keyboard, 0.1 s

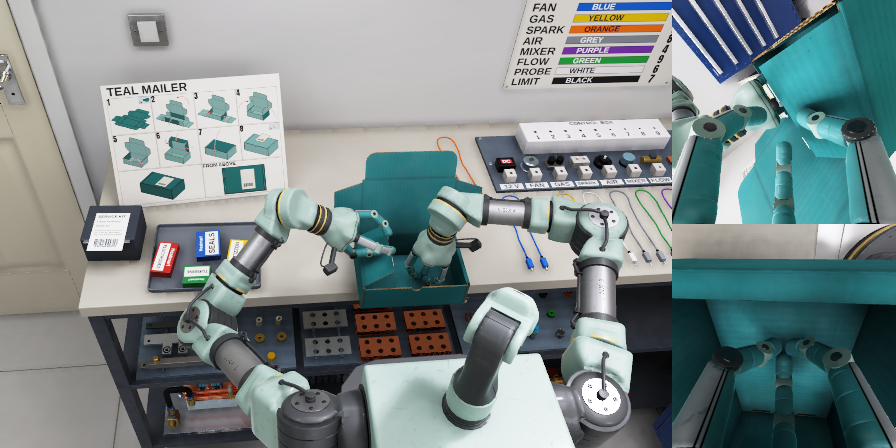R 251 1139 920, -9 99 7, -42 3 -91, 6, tips 0 -11 147, 9 5 146, -10 6 146. L 147 1022 905, 86 51 7, -51 86 -4, 37, tips 0 24 146, 24 -14 147, -24 -14 147. Base. Camera 1977, 3 73 69, 100 -4 0

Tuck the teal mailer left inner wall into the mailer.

R> z11 L> a7 f1 s1 l1 x10 thumb 0 -3 0 index 2 -1 0 middle -2 -1 0
